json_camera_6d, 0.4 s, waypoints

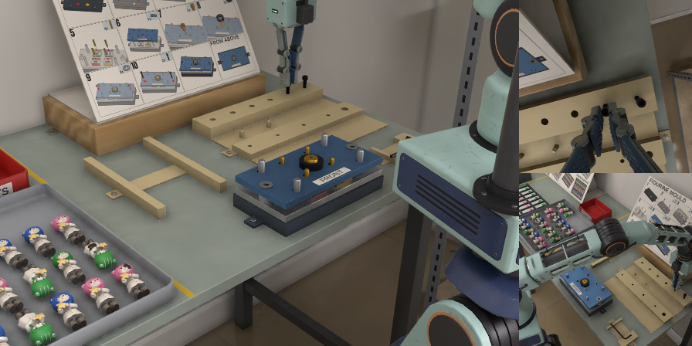R 64 -215 1577, -2 88 48, 73 -32 60, 10. Base. Camera 1436, 2 -88 -48
{"arm": {"position": [0.064, -0.215, 1.577], "rotation": [-0.679, -0.367, 0.635, 0.733, -0.316, 0.602], "gripper": 0.010}, "base": [0.000, 0.000, 0.000]}

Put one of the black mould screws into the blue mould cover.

{"arm": {"position": [0.065, -0.251, 1.555], "rotation": [-0.686, -0.367, 0.629, 0.727, -0.320, 0.607], "gripper": 0.000}, "base": [0.000, 0.000, 0.000]}
